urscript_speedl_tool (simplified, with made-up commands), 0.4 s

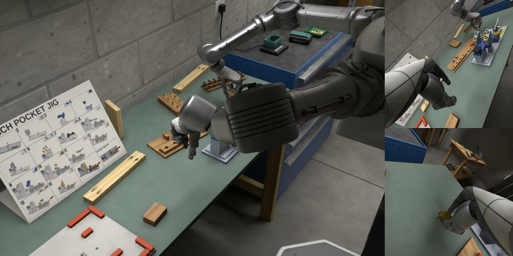R 164 907 1479, -1 100 0, 99 1 -17, 4, tips 16 35 134, 17 64 135, 7 48 73, -11 44 64. L -15 749 917, 0 100 0, 37 0 -93, 20, tips 14 -26 134, 17 -76 135, 7 -47 80, -11 -43 71. Base. Camera 1806, 0 59 81, 100 0 0

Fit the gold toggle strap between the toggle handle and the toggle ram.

right: speedl(in_tool([-0.001, -0.001, -0.004, 0.00, 0.00, 0.00]), a=5)
right: rq_move(255)
right: set_thumb([0.000, -0.001, 0.002])
right: set_index([0.000, 0.000, 0.000])
right: set_middle([0.000, 0.001, -0.012])
right: set_ring([0.000, 0.003, -0.007])
left: speedl(in_tool([0.000, 0.000, 0.000, 0.00, 0.00, 0.00]), a=5)
left: rq_move(207)
left: set_thumb([0.000, 0.000, 0.000])
left: set_index([0.000, 0.000, 0.000])
left: set_middle([0.000, 0.000, 0.000])
left: set_ring([0.000, 0.000, 0.000])
set_base([0.000, 0.000, 0.000])
